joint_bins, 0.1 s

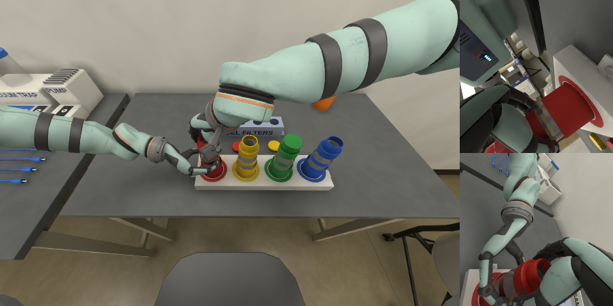R joints 123 46 -89 121 -120 61 -131, 410 57 146, 0 -1 -100, 67 74 -1, 56, tips 13 5 104, 18 73 105, 4 73 105. L joints 106 73 -117 122 18 42 -46, 408 54 93, 47 -83 -29, 87 49 0, 41, tips 13 -9 105, 17 -63 105, 3 -62 105. Torso joints 192. Base. Head 0 43. Camera 174 0 440, 59 0 -81, 0 -100 0

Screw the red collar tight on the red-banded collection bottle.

125 130 129 126 139 121 108 146 128 128 128 128 127 128 128 127 128 128 128 128 128 128 128 128 83 128 128 128 128 128 128 128 128 128 128 128 128 128 128 128
